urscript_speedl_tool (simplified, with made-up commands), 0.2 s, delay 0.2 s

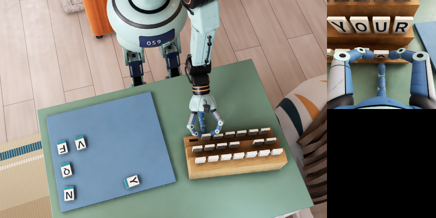R 146 1253 460, 11 60 -79, -89 41 18, 30, tips 0 -26 133, 22 13 133, -15 9 130. Base. Camera 1291, 0 91 41, 100 0 0

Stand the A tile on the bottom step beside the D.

speedl(in_tool([0.000, 0.001, 0.002, -0.05, 0.00, -0.01]), a=5)
rq_move(185)
set_thumb([0.000, -0.026, -0.001])
set_index([0.018, 0.010, 0.000])
set_middle([-0.020, 0.010, 0.000])
set_base([0.000, 0.000, 0.00])
